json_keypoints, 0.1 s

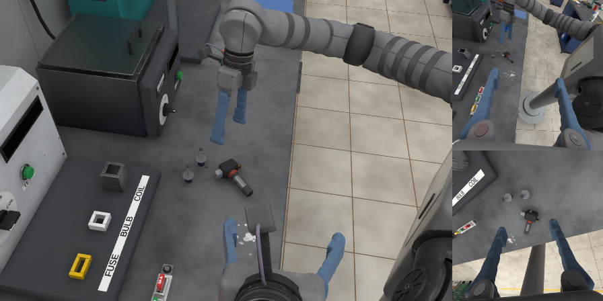R 545 -38 147, -6 24 -97, 8 -97 -24, 98. L 253 284 373, 27 -78 -56, -92 -38 9, 124. Camera 161 566 861, 36 -56 -74, -83 -56 2
{"right": {"points": [551.8, -65.9, 263.5, 540.3, 19.4, 161.1, 550.1, -94.8, 132.9]}, "left": {"points": [219.7, 378.4, 439.6, 186.4, 256.6, 379.2, 318.8, 312.0, 366.4]}}

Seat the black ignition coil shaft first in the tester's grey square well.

{"right": {"points": [579.7, -41.9, 230.3, 567.5, 31.6, 119.2, 541.9, -83.2, 108.8]}, "left": {"points": [219.7, 378.6, 439.4, 186.4, 256.7, 379.2, 318.8, 312.0, 366.4]}}
